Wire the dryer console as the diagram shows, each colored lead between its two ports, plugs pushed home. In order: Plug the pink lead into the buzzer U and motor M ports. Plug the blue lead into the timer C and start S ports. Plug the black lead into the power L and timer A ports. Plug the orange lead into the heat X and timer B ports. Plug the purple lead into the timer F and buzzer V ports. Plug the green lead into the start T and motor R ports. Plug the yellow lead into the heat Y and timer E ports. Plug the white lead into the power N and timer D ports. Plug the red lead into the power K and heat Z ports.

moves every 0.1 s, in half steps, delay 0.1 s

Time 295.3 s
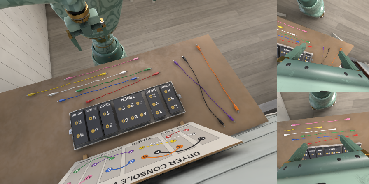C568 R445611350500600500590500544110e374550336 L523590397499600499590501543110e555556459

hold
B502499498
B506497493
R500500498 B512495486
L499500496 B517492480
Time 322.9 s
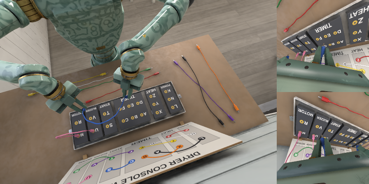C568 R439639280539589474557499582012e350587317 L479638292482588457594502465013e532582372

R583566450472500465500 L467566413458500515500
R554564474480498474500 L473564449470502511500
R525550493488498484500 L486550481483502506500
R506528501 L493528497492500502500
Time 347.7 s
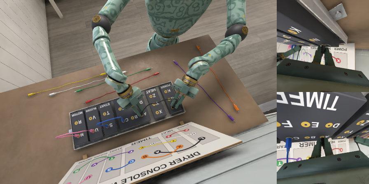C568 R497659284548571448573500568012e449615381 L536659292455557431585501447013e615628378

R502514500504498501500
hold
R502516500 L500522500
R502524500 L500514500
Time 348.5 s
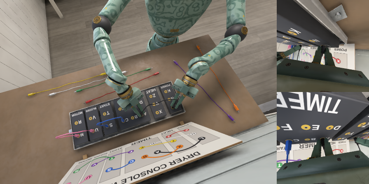C568 R497661284548571448573500568012e449616381 L536659292456557431585501447013e615628378

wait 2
R500510502 L500498500
R500498502504498501500 L500494500
R502496502502498502500
hold
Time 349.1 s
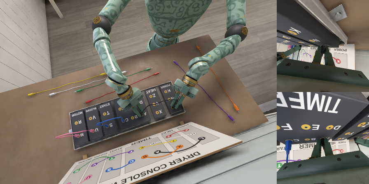C568 R497661284549572450572499569012e449615381 L536659292456558432585502447013e615627378

hold
hold
hold
R500496502500500500512 L500494502498500500512
hold
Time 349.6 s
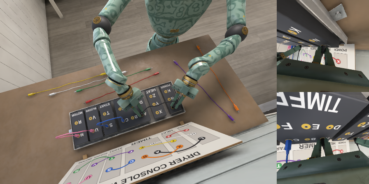C568 R497661284548572450572500569012e449615381 L536659292456559432585502447013e615627378

hold
hold
hold
hold
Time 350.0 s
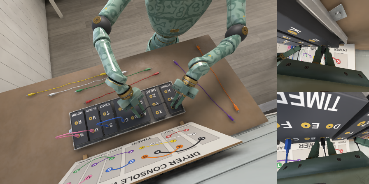C568 R497660284548572450572500569024e449615381 L536658292456558432585502447023e615627378

hold
hold
hold
hold
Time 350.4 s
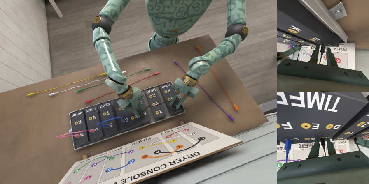C568 R497660284548572450572500569024e449615381 L536658292456558432585502447025e615627378

R492474510e483482508 L509478512
R482448520502500502500e470466514 L518454525504504497500
R469430537513498505500 L527438541511516485500
R461428549525496511500 L536436554521528473500
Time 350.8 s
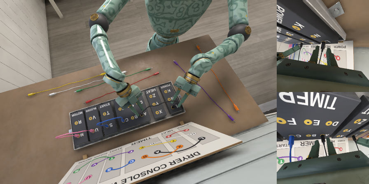C568 R495655286548573450573500569024e446611382 L538653295455559433584501446025e619626377

R470438560532496516500 L546446552525536464500
R490452568536496517500 L554458542524540458500
R529474580538496515500 L565478525519542455500
R566496588535498513500 L573496507515540456500
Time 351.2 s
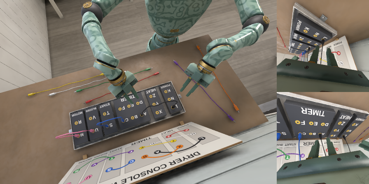C568 R489642298540586469571492570024e442600384 L547641305459579454567492426025e627611374

R587508592533498511500 L579506496509538457500
R595514592531498512500e523476483 L578512490504536460500
R597516594531500512500e535476474 L577514488500536461500
R599516592531500510500e541478473 L575514488498536462500
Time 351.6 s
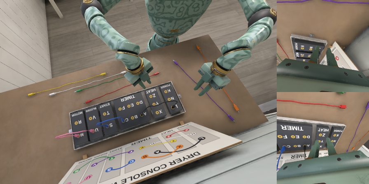C568 R508643320531595494572481567024e447594380 L566643305477593471534480408025e627604374

R599516592530500508500e549484469 L575514488494538460500
R597518594533502509500 L575516488490538461500
R597518594533502509500 L575516488486538464500
R599516592530502508500 L575514488485538466500
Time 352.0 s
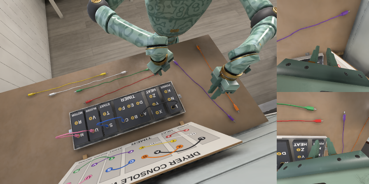C568 R529647341523596515575472560024e459591373 L582646302496595469499469405025e632604375

R599516592530502508500 L575514488483540467500
R597516594530504508500 L575516488481542467500
R595516590530506508500 L573516489477542470500e565516527
R595518590530506508500 L571516489476544472500
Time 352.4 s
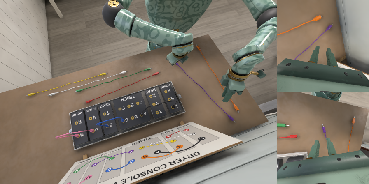C568 R550651361517592536579465551024e476591367 L599650299508589455461461416025e644608379

R597522590530506508500 L572520491474544475500
R597526590528506506500 L572526491473544477500
R594532588528506506500 L571532489471546480500
R590534585528508506500e585566505 L569534489472546481500
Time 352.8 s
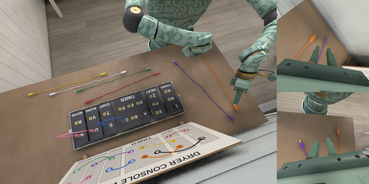C568 R571656381513583555583461539024e497598365 L615655296505576436429457444025e660614390

R572530569522506506500e564574511 L556528492476536485500
R552522550515504503500e546558513 L540520494481526490500
R526510525508504500500 L518508498489514496500
L504502501
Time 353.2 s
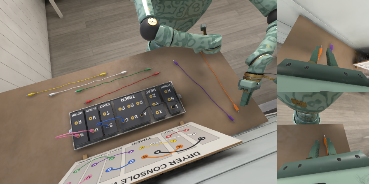C568 R585662394512574566586459530024e507609368 L627661294495565424414459470025e668617398

R500500500
hold
hold
hold
hold
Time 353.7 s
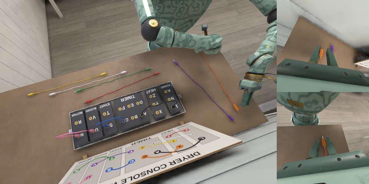C568 R586662394513574566586459529024e507610368 L627661294495564424414458471025e668617398

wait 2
R505510503492500522500 L493510497510502479500
R511520506485502544500e575482517 L484520493518502457500
R516524509482502551500e590496528 L482522492516500450500
R514526507488500548500e589508536 L482524494512500452500
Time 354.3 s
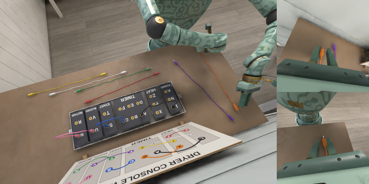C568 R587664395500578562592476530024e516607369 L625663294504569428408474469025e663616393

R508530507492500530500e560524530 L487528499508500468500
R503532504496500511500e522534518 L496530501501500487500
R500520502498500502500e506524507 L498520500
L498506500500500500500
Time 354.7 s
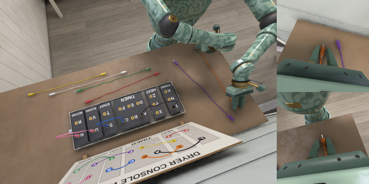C568 R589671396481580557595500531024e529613376 L623670293521571432405499468025e654618387

hold
hold
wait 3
R500504500500500500476 L500502500500500502475
hold
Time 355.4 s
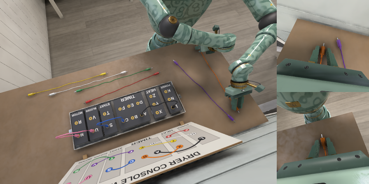C568 R589671396482580557595500531013e529613376 L623670293522570432405499468014e654618387

hold
hold
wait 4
R471486496491496498500e464498483 L494484511507484503500
R444466487485492495500e432486467 L491464524516466507500
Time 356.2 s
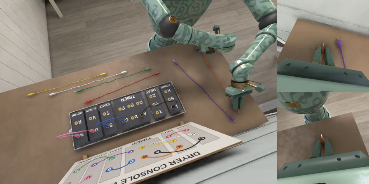C568 R588671396481581556595500531012e526613374 L623670293523571434406499466013e653618386

R425450483480490492500e416466462 L487448533519456510500
R415444483478488490500e407454465 L485444544521448512500
R408446479478486490500e400452472 L482446551521446514500
R402454474478486490500e400448480 L477454556520444516500
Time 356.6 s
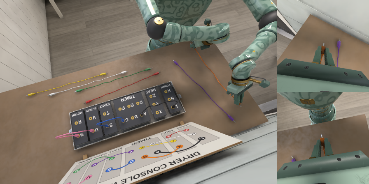C568 R572661391484590540592499539012e505604367 L620660301535582455423498436013e646611381

R400462470478488490500 L472464561518444519500e476460483
R397468467478488490500 L469470564517446521500
R397472467478486490500 L463472567513446524500
R398472464477486488500 L460474570511444524500
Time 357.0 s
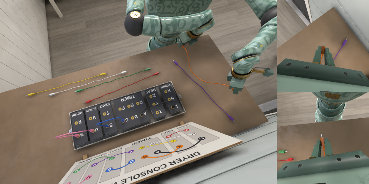C568 R550653384489597522588500547012e480597366 L613652314535592480455498411013e643603378

R404472463477486488500e386494530 L456474573509444525500
R411472464477486488500 L450474572508444527500
R414472463479488488500 L444474573504444528500
R416472462479488486500 L440474574502444528500
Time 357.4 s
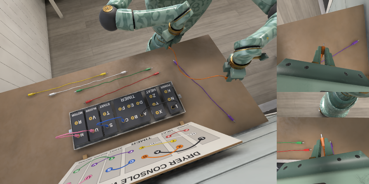C568 R532648376496600507584500555012e461596372 L604648328524597496490498401013e645597379

R423474465479486486500 L438474572499446527500
R427474466479486486500 L433474571496446528500
R431472465478488484500e422524574 L427474571494444528500
R436472467478488484500e432530576 L421474570491444526500
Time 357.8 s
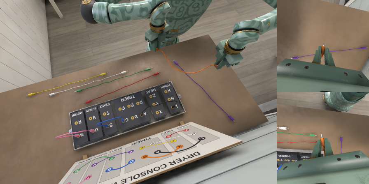C568 R513642367509599489577500564012e436600390 L588641345502600499536498407013e650589382

R438474468480488484500e441524578 L418474566489446525500
R442474469480488484500 L419474564487448523500
R454480475485490487500 L436478554488458519500
R467486480490494490500 L455484540490468512500
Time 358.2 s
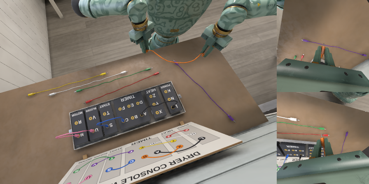C568 R500636360523594477571500570012e424603406 L571636358488598487570499428013e648583382

R486492491493496495500 L477492519495484507500
L493498506
hold
hold
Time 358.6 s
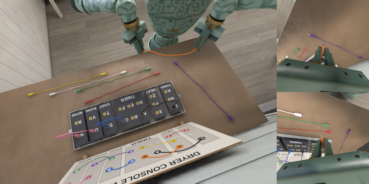C568 R497635358527593474569501572012e422603409 L567635362485597482577500436013e647581382

hold
B500498502
L500498502 B500491507
R498500500 B500480515
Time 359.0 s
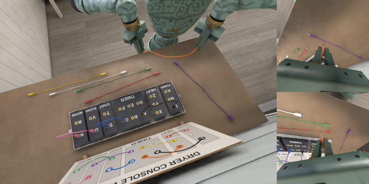C568 R497635358527593474569501573012e421603408 L567635362485597482577500436013e646581383

B500470523
B500462529
B500455534
B501451538
